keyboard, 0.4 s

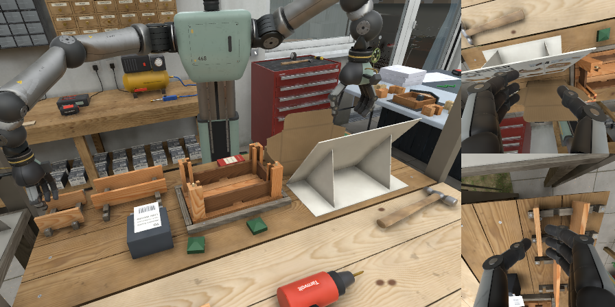R -598 516 614, 1 100 0, -34 1 94, 23, tips 0 -21 145, 23 20 147, 0 20 147, -23 20 147. L 352 308 754, 0 100 0, -99 0 -10, 64, tips 0 42 145, 23 -40 147, 0 -40 147, -23 -40 147. Base. Camera 1498, -2 51 86, 100 4 0

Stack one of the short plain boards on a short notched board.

R> d14 f21 w5
